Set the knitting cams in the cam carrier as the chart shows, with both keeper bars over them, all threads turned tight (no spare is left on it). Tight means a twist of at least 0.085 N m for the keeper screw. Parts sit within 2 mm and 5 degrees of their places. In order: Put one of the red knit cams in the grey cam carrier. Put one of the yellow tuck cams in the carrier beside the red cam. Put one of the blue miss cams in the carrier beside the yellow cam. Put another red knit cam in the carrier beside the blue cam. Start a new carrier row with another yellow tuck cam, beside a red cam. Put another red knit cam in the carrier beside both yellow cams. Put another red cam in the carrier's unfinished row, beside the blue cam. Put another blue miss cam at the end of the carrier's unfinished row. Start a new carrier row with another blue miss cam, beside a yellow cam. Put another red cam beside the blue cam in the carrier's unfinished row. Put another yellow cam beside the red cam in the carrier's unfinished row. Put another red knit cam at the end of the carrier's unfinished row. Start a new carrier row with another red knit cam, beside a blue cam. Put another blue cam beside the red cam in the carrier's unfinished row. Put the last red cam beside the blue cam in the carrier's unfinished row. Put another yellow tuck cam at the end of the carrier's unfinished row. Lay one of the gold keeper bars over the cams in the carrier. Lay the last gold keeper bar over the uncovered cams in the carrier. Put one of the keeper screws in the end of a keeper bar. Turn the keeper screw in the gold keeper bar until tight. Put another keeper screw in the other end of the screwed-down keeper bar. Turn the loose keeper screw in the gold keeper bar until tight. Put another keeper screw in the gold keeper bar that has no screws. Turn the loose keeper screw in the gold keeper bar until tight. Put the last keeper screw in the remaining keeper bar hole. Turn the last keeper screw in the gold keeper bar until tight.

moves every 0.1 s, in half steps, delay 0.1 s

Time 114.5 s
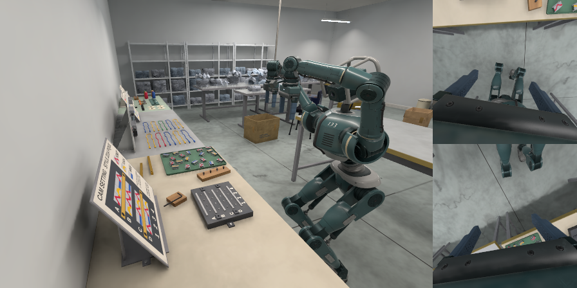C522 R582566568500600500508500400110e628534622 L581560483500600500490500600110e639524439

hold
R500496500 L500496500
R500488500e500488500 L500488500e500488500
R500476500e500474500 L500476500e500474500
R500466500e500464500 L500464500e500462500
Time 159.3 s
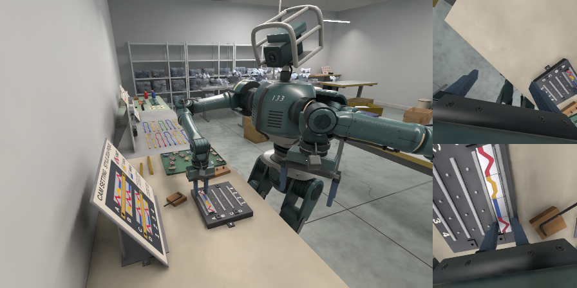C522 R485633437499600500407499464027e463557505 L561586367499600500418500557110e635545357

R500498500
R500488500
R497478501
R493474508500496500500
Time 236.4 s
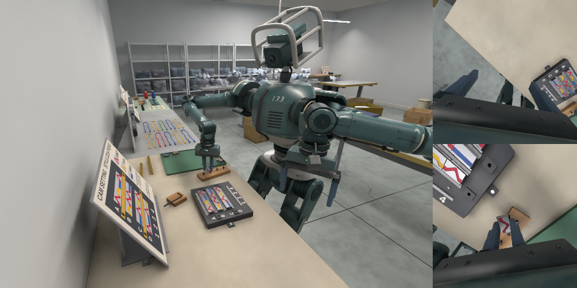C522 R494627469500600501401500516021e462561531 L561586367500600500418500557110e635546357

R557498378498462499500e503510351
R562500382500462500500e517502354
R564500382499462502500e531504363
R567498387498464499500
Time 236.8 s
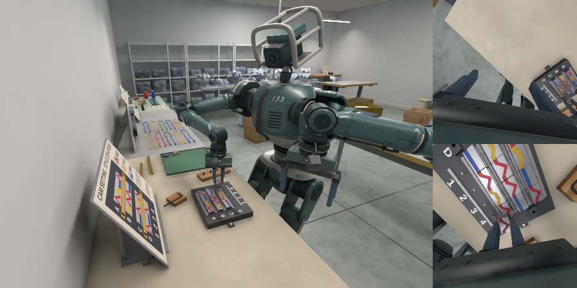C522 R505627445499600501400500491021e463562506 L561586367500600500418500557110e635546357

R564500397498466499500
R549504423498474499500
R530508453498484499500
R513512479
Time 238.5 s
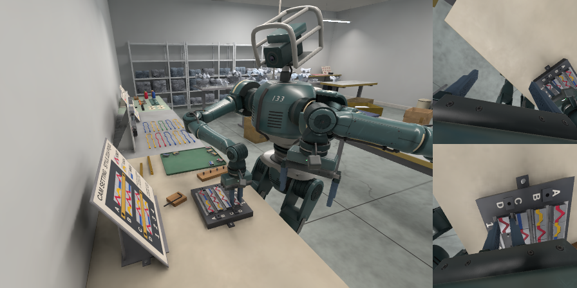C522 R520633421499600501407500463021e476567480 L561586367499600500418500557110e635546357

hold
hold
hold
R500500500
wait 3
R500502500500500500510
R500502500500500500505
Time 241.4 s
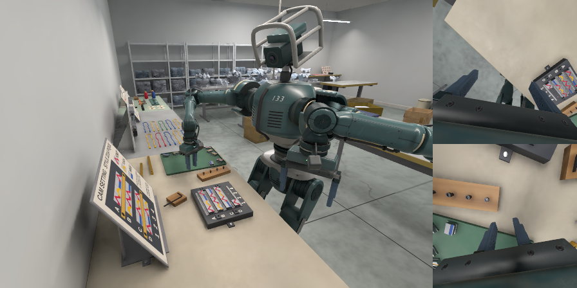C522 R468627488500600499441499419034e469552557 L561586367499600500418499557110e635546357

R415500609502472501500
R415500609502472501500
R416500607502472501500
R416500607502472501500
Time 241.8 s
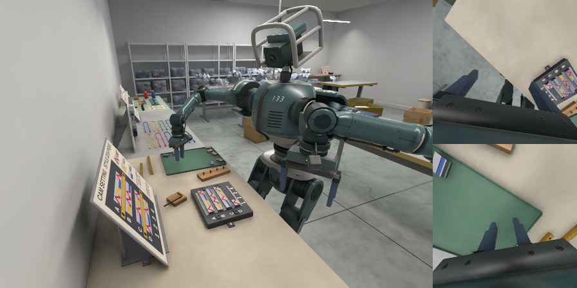C522 R449628511500600500459500409034e480550575 L561586367499600500418499557110e635546357

R416500607502474501500
R418500608502474501500
R425504599500474500500
R441516577500480500500
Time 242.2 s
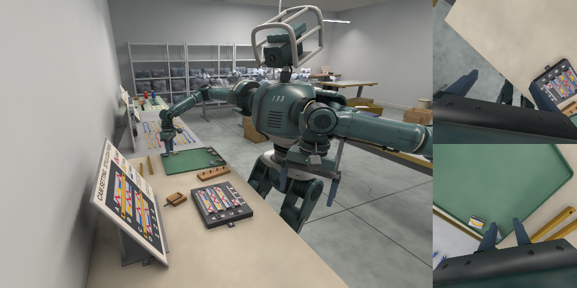C522 R431627535501600500477500403034e486550580 L561586367499600500418499557110e635546357

R460524552501486503500
R480526523
R494522506
hold
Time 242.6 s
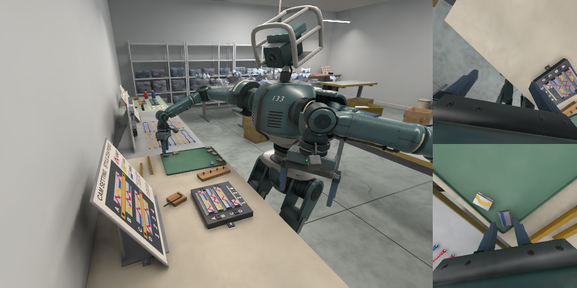C522 R424632544500600500485500401034e485551579 L561586367499600500418499557110e635546357

hold
hold
R501510498e494494498
R501520496
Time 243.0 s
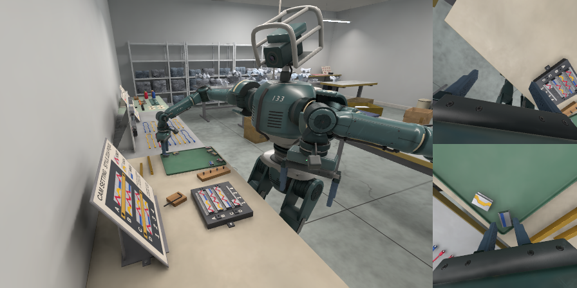C522 R424634544500600500485500401034e484551579 L561586367499600500418500557110e635546357

R499522496
R501522498
R500512500
hold
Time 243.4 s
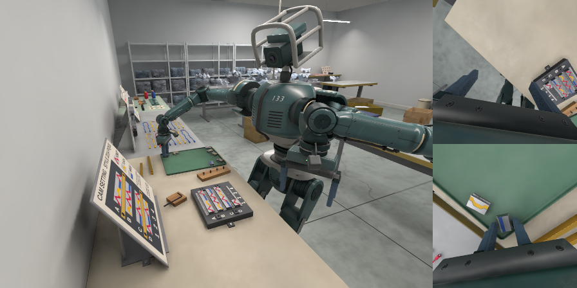C522 R424638544500600500485500401034e483551578 L561586367499600500418500557110e635546357

hold
R500500500500500500478
hold
hold
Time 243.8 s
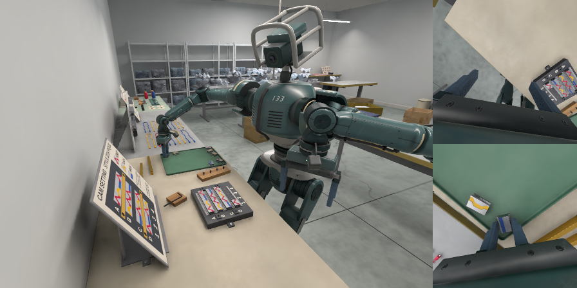C522 R424638544500600500485500401024e483551578 L561586367499600500418500557110e635546357

hold
hold
hold
R500488500
R501474498
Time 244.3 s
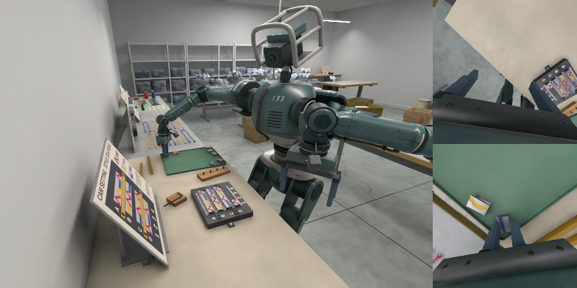C522 R424638544500600500485500401021e483551578 L561586367499600500418500557110e635546357

R504452493500502500500
R514438484500504500500
R535452457500510500500
R557476428500518500500
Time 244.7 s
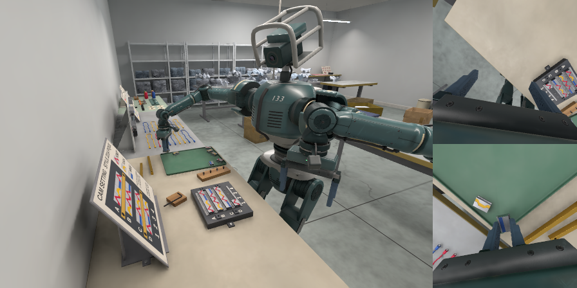C522 R428627539499600500481500402021e486549581 L561586367499600500418500557110e635546357

R572492410501524498500
R580498400499526497500
R583502397498528499500
R583500397498528499500
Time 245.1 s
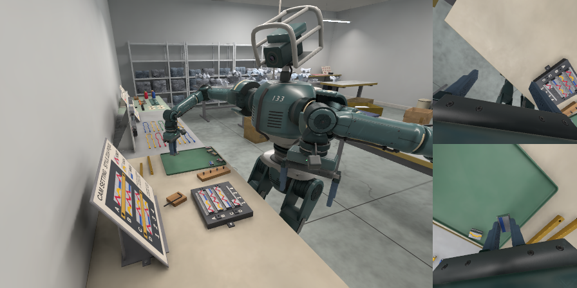C522 R445626518499600500463500407021e484550579 L561586367499600500418500557110e635546357

R583500397498528499500e460498461
R582500399498528499500
R582498399501528498500
R585500397501528498500
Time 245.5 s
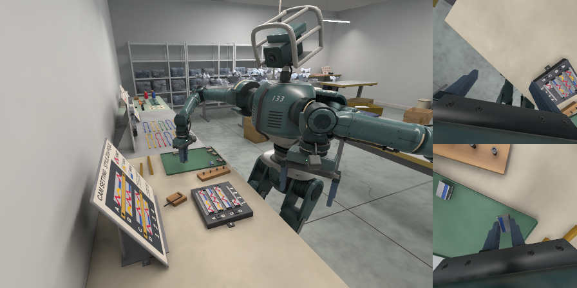C522 R460626499499600500447500415021e477550571 L561586367499600500418500557110e635546357

R583500397498528499500
R582500399498528499500e450508397
R582500399498528499500
R582498399500528500500
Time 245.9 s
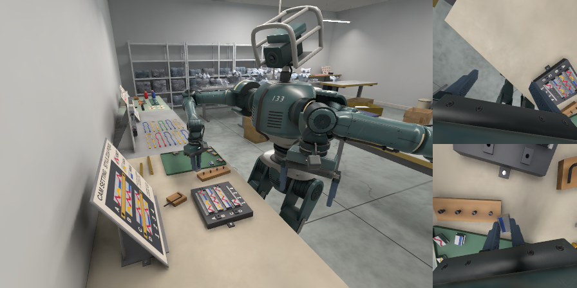C522 R479626476499600500431499428021e466552551 L561586367499600500418500557110e635546357

R582498399501528498500
R583500397499528497500
R582500399498528499500
R582498399500528500500
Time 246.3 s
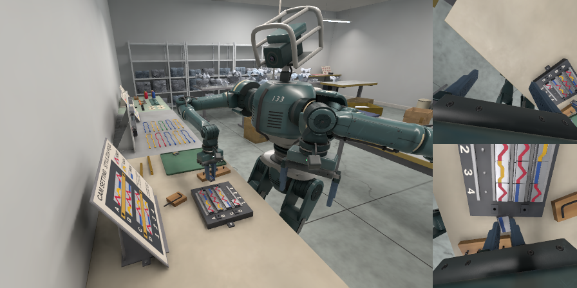C522 R497626454499600501417500444021e461557522 L561586367499600500418500557110e635546357

R581498401500526500500e528514372
R575500409498524499500
R554504432498518499500
R535508459498512499500
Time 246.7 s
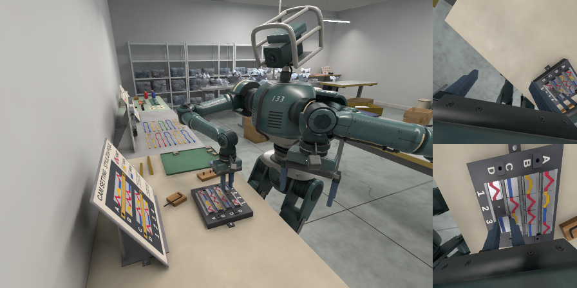C522 R513626434499600501408499460021e467561494 L561586367499600500418500557110e635546357

R515510482
R504512495
R498508499500500500500
hold
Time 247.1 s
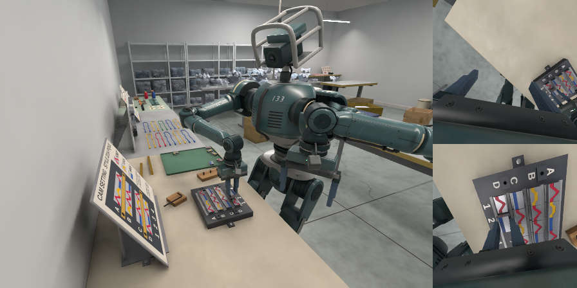C522 R516628430499600500407499464021e470563488 L561586367499600500418500557110e635546357

R500500500
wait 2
R500504500
R498510499
R498514499
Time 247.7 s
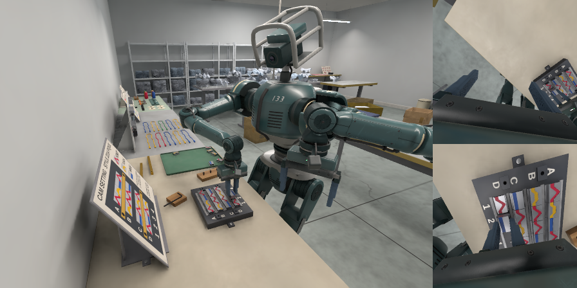C522 R516629430499600500407499464021e470564488 L561586367499600500418500557110e635546357

R501516498
R503514499
R500510500
R500508500
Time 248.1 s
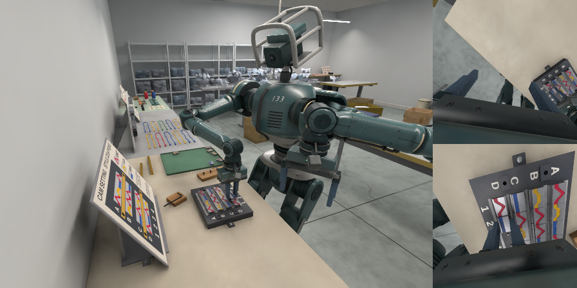C522 R516632430499600501407499464021e471566487 L561586367499600500418500557110e635546357

R500506500
hold
R500502500
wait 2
R500502500500500500510
